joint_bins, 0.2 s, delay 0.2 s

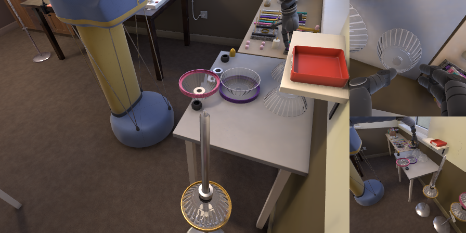R joints 96 -2 -119 58 -53 8 39, 1005 172 886, 28 14 -95, -45 89 0, 50, tips 0 -37 176, 15 35 178, -15 36 178. Torso joints 725. Base. Camera 1082 -972 1500, -42 56 -71, 85 51 -10

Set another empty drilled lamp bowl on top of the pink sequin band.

121 124 126 118 131 128 124 83 128 128 128 128 128 128 128 128 128 128 128 128 128
